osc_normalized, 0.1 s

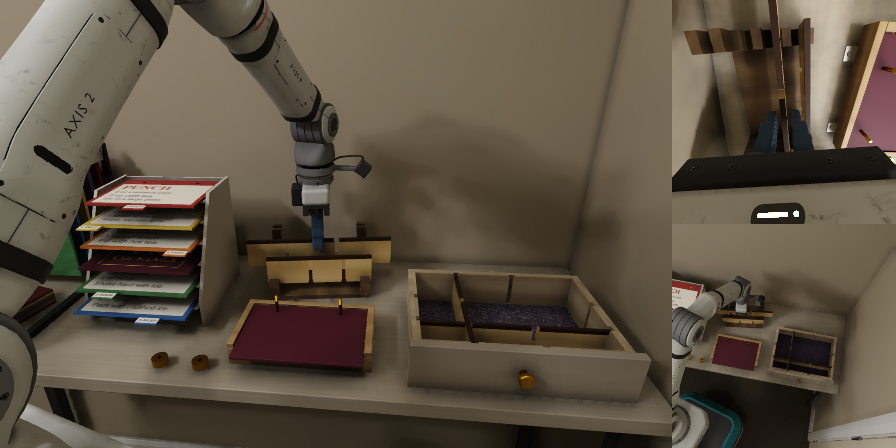R 645 -23 102, -1 0 -100, -91 -40 0, 16. Camera -34 -350 459, 85 36 -39, 38 -92 -2

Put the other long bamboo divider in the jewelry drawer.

[-0.001, 0.001, -0.003, 0.000, 0.000, 0.000, 1.00]
